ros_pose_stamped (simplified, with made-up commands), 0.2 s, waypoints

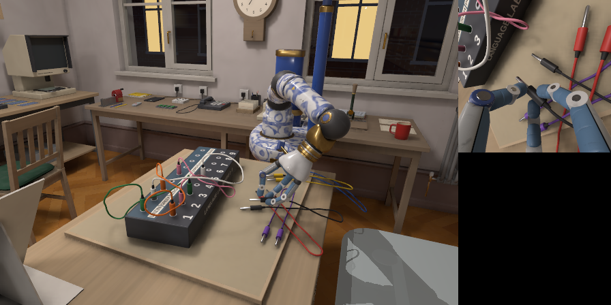R 699 100 77, 20 -56 -80, -18 78 -59, 16, tips 0 -20 147, 12 5 146, -13 6 146. Base. Camera 1405 236 478, -88 -31 -36, -33 94 1
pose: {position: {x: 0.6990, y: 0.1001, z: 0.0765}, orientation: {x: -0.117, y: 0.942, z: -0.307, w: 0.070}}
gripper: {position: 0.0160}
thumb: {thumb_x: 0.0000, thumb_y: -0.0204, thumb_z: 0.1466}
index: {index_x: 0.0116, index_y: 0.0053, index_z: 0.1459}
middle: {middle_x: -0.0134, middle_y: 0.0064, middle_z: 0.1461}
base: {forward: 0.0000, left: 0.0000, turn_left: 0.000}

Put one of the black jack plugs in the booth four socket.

pose: {position: {x: 0.6987, y: 0.0889, z: 0.1190}, orientation: {x: -0.090, y: 0.952, z: -0.275, w: 0.102}}
gripper: {position: 0.0009}
thumb: {thumb_x: 0.0000, thumb_y: -0.0200, thumb_z: 0.1467}
index: {index_x: 0.0028, index_y: 0.0047, index_z: 0.1419}
middle: {middle_x: -0.0047, middle_y: 0.0052, middle_z: 0.1427}
